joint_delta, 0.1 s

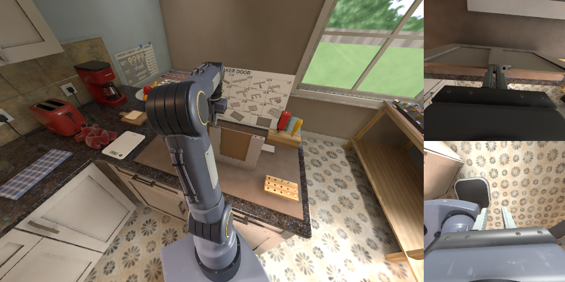R joints -46 -40 -32 127 141 -96 -160, 201 -331 1125, -1 0 -100, 0 -100 0, 32. L joints 45 -4 -9 84 -12 82 -10, 233 554 1190, 1 1 -100, 69 -72 0, 6. Torso joints 578. Base. Head 65 45. Camera 4 74 1594, 30 64 -70, 91 -42 0

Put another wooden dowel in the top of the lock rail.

R500500500499500499500500 L500501500503501497500515 B500500500 E499500
